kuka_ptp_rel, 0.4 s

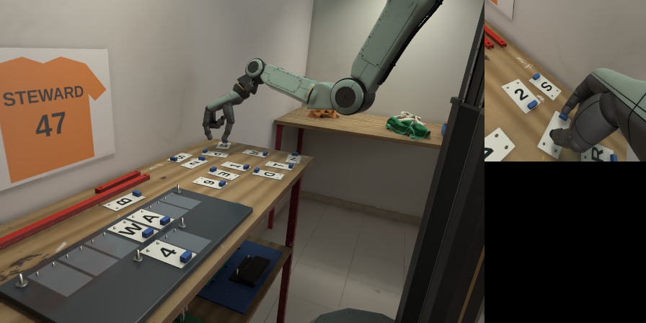R joints 30 16 86 25 -74 -28, 625 -194 74, 0 15 -99, 100 -1 0, 17, tips 20 31 149, 20 81 150, 8 53 90, -14 48 80. Torso joints 787. Base. Camera 349 906 381, 15 -93 -33, -98 -18 6

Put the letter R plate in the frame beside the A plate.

PTP_REL {A1 10.04, A2 12.34, A3 -19.72, A4 7.61, A5 -0.98, A6 -15.33}
